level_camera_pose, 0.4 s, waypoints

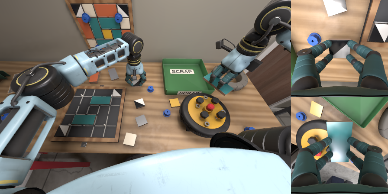R 299 318 281, 1 100 1, 84 -1 54, 32, tips 19 -23 130, 19 25 131, -19 24 131, -19 -24 131. L -52 449 390, 0 100 -1, -100 0 -4, 32, tips 19 24 130, 19 -24 131, -19 -24 131, -19 24 131. Base. Head -14 57. Camera 531, 0 84 54, 100 0 0
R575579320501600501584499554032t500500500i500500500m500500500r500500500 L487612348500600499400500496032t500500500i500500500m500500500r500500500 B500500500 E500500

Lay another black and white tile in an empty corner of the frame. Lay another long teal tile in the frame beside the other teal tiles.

R542578316500600500584500554017t500517494i500473489m500472488r500527489 L487612348500600500400500496017t500481493i500530487m500530487r500471488 E501500
